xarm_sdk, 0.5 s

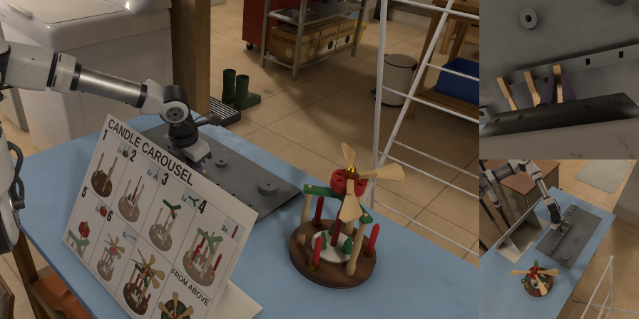R 751 202 55, 28 1 -96, 2 -100 0, 11. Base. Camera 199 -473 685, 60 57 -56, 71 -70 5
arm.set_servo_cartesian([751.2, 202.0, 54.6, -179.8, -16.4, 1.0])
arm.set_gripper_position(85)
base.move(0.0, 0.0, 0.0)

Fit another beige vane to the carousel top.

arm.set_servo_cartesian([754.3, 165.9, 112.5, -179.8, -16.5, -1.7])
arm.set_gripper_position(0)
